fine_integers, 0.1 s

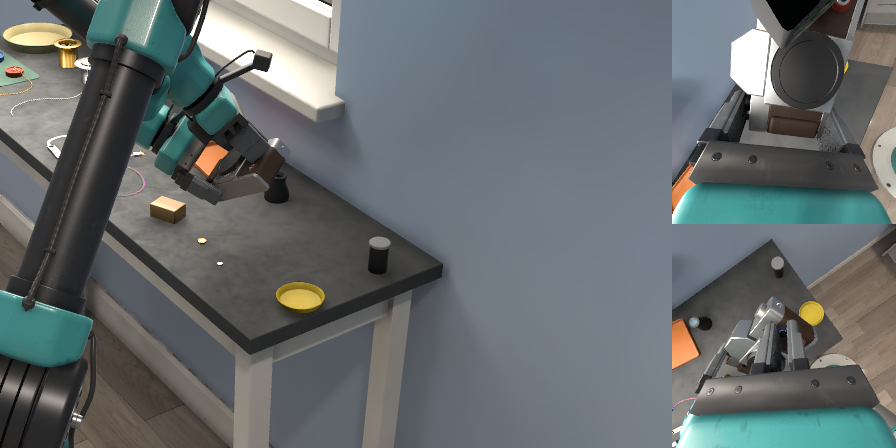R 623 -37 224, 46 -52 -72, -68 -73 9, 12. L 648 34 147, 36 -82 -45, -88 -14 -46, 83. Camera -548 -959 945, 73 48 -49, 58 -81 7
62339,-3698,22369,24643,-9136,9286,1182,64784,3362,14723,16115,-18215,14331,8279

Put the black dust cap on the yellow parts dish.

62324,-3626,22425,24647,-9170,9333,1182,64769,3381,14839,16078,-18130,14383,7100
